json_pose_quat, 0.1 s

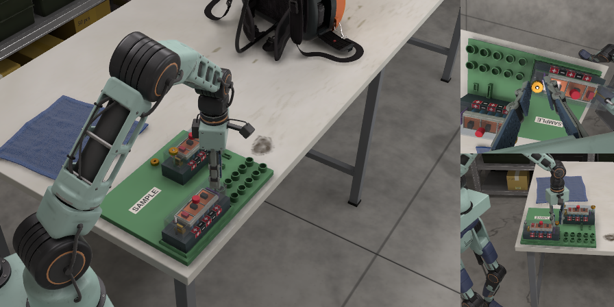R 485 200 986, 0 0 -100, -62 -79 0, 28. Base. Camera -101 -791 2066, 40 64 -66, 84 -54 0
{"arm": {"position": [0.485, 0.200, 0.986], "rotation": [0.001, 0.945, -0.326, 0.002], "gripper": 0.028}, "base": [0.000, 0.000, 0.000]}

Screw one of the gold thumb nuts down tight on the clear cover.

{"arm": {"position": [0.484, 0.201, 0.986], "rotation": [0.001, 0.947, -0.320, 0.002]}}
